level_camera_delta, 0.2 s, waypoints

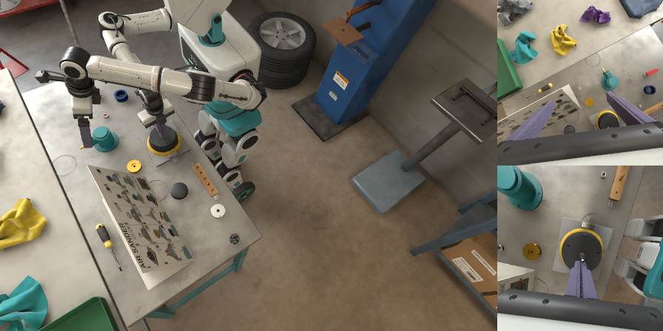R -275 1096 714, 0 100 0, 77 0 63, 2. L -443 823 551, -25 97 -7, -26 0 97, 128. Base. Camera 1203, 7 88 46, 100 -8 0

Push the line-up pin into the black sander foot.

R500500499499500500512 L500501500 B500500500
